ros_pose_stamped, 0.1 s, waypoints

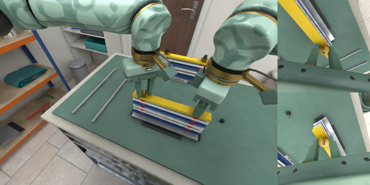R 394 -132 148, 1 -1 -100, -85 53 -1, 25. L 439 32 147, 0 0 -100, -44 90 -1, 25. Base. Head 8 46. Camera 173 11 426, 68 10 -73, 14 -99 0
right_pose: {position: {x: 0.3938, y: -0.1320, z: 0.1480}, orientation: {x: -0.486, y: 0.874, z: -0.004, w: 0.001}}
right_gripper: {position: 0.0253}
left_pose: {position: {x: 0.4385, y: 0.0318, z: 0.1471}, orientation: {x: -0.226, y: 0.974, z: -0.003, w: 0.001}}
left_gripper: {position: 0.0253}
base: {forward: 0.0000, left: 0.0000, turn_left: 0.000}
head: {pan: 0.143, tilt: 0.811}

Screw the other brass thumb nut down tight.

right_pose: {position: {x: 0.3945, y: -0.1311, z: 0.1493}, orientation: {x: -0.530, y: 0.848, z: -0.004, w: 0.002}}
right_gripper: {position: 0.0154}
left_pose: {position: {x: 0.4395, y: 0.0322, z: 0.1476}, orientation: {x: -0.274, y: 0.962, z: -0.001, w: 0.001}}
left_gripper: {position: 0.0163}
base: {forward: 0.0001, left: -0.0001, turn_left: 0.001}
head: {pan: 0.155, tilt: 0.811}
